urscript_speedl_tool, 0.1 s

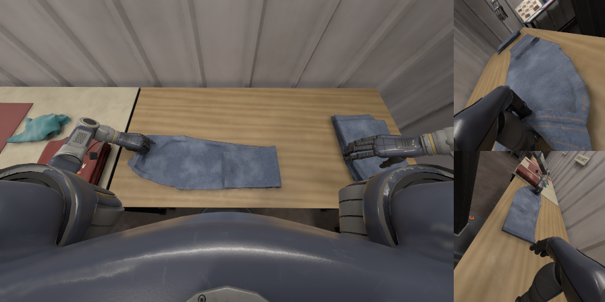R 480 495 181, 0 100 0, -96 0 27, 96, tips 15 -12 123, 21 106 124, 4 107 126, -12 107 122, -28 105 102. L -406 694 304, 13 99 0, -99 13 0, 8, tips 15 -23 123, 20 -46 124, 5 -46 125, -12 -47 122, -28 -88 109. Base. Head 0 66. Camera 1537, 0 91 41, 100 0 0

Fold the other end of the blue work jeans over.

speedl(in_tool([0.000, 0.000, 0.000, 0.00, 0.00, 0.00]), a=5) # right
rq_move(0) # right
set_thumb([0.000, 0.000, 0.000]) # right
set_index([0.000, 0.000, 0.000]) # right
set_middle([0.000, 0.000, 0.000]) # right
set_ring([0.000, 0.000, 0.000]) # right
set_little([0.000, 0.000, 0.000]) # right
speedl(in_tool([0.006, -0.017, -0.054, -0.12, 0.01, 0.02]), a=5) # left
rq_move(255) # left
set_thumb([0.000, 0.000, 0.000]) # left
set_index([0.000, 0.000, 0.000]) # left
set_middle([0.000, 0.000, 0.000]) # left
set_ring([0.000, 0.000, 0.000]) # left
set_little([0.000, 0.000, 0.000]) # left
set_base([0.000, 0.000, 0.00])
set_head([0.00, 0.00])
